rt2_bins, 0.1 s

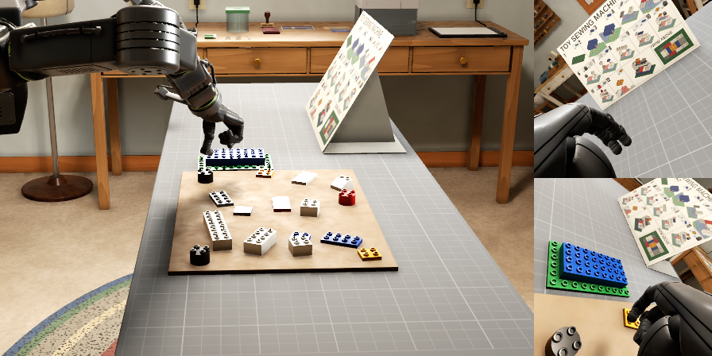R 486 -103 73, 1 1 -100, 83 55 2, 30, tips 13 10 91, 13 69 92, 5 36 62, -8 34 55, -18 33 50. L 483 340 203, 0 -1 -100, -100 1 0, 44, tips 13 -11 104, 20 -67 105, 5 -67 105, -9 -34 55, -18 -32 50. Base. Camera 75 -1644 565, 30 90 -32, 95 -31 0

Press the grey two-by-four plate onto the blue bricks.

0 124 113 124 128 128 106 159 128 128 128 128 128 128 128 128 128 128 128 128 128 128 128 128 128 128 128 128 128 116 128 128 128 128 128 128 128 128 128 128 128 128 128 128 128 128 128 128
